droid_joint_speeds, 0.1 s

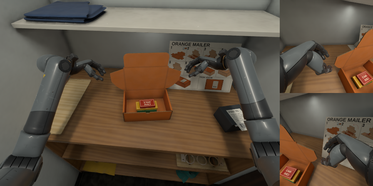R joints 32 37 2 88 69 -75 24, 674 -263 197, -4 67 -74, 100 5 -1, 31, tips 17 23 124, 26 72 125, 6 71 124, -13 40 67. L joints 25 29 -1 105 53 -75 38, 646 195 198, 2 -66 -75, -100 -4 1, 32, tips 17 -21 124, 26 -70 124, 6 -71 124, -13 -41 67. Torso joints 640. Base. Head 0 46. Camera 132 0 596, 70 0 -72, 0 -100 0

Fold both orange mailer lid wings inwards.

[0.03, -0.01, -0.01, -0.06, 0.00, 0.01, -0.02, 0.71, -0.004, -0.037, 0.009, -0.001, 0.012, 0.005, 0.000, 0.014, 0.005, 0.000, 0.000, 0.000, 0.03, -0.01, -0.01, -0.06, 0.01, 0.02, -0.02, 0.77, 0.000, 0.000, 0.000, 0.000, 0.000, 0.000, 0.000, 0.000, 0.000, 0.000, 0.000, 0.000, 0.000, 0.000, 0.000, 0.00, 0.00, 0.00]
